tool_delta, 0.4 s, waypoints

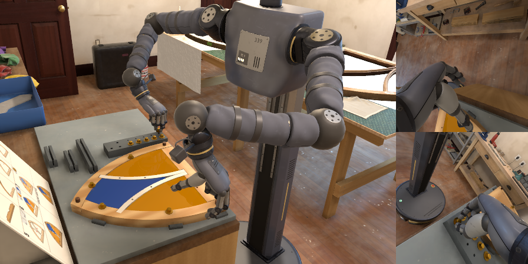R -134 687 1300, 3 100 -2, 85 -3 -52, 1, tips 15 35 124, 16 57 125, 6 44 68, -10 40 60, -21 39 54. L 23 561 674, -32 94 10, -90 -34 29, 84, tips 3 26 116, 21 -73 126, 2 -74 126, -10 -40 67, -22 -39 60. Base. Camera 761, 2 47 88, 100 -3 0

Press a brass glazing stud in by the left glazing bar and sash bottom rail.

R491513473500500502499t500503499i501497499m500501499r499502499l500501499 L500500500500500500499t499500500i500500500m500500500r500500500l500500499 B500500500
